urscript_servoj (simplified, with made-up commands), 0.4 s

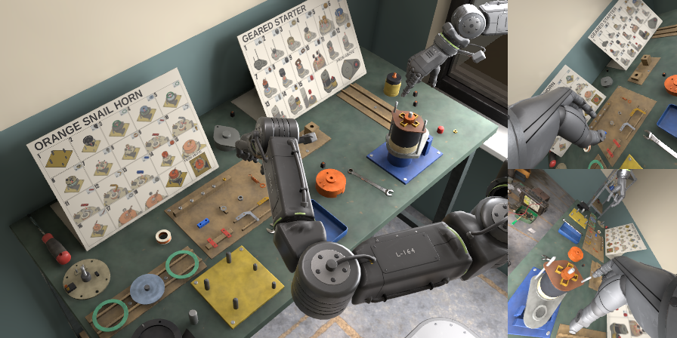R joints 104 62 -107 109 111 -49 -35, 494 -189 223, 8 -2 -100, 30 95 0, 54, tips 13 -7 104, 13 82 106, 5 37 63, -8 34 55, -18 33 50. L joints 102 74 -95 107 82 -60 21, 533 324 272, 0 0 -100, -97 26 0, 14, tips 13 -21 104, 13 -58 106, 5 -37 62, -8 -34 55, -18 -33 49. Torso joints 759. Base. Camera -83 862 1164, 51 -43 -74, -66 -76 -1
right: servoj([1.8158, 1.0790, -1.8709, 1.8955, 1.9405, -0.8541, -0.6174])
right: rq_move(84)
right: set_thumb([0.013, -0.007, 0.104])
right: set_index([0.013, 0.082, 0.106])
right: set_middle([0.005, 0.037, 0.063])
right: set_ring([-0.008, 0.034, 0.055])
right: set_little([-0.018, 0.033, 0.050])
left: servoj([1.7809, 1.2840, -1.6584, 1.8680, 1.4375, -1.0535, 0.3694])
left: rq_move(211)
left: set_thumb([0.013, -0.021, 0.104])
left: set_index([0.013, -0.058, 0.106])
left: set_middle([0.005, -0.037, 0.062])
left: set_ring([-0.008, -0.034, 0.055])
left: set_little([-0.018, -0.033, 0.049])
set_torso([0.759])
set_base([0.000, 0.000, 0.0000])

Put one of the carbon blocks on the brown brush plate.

right: servoj([1.8666, 1.1456, -1.9420, 1.8634, 1.7805, -0.7859, -0.3063])
right: rq_move(112)
right: set_thumb([0.013, -0.005, 0.105])
right: set_index([0.013, 0.078, 0.105])
right: set_ring([-0.009, 0.034, 0.056])
right: set_little([-0.018, 0.033, 0.049])
left: servoj([1.7773, 1.2846, -1.6606, 1.8693, 1.4338, -1.0488, 0.3711])
left: rq_move(210)
left: set_thumb([0.013, -0.021, 0.105])
set_torso([0.761])
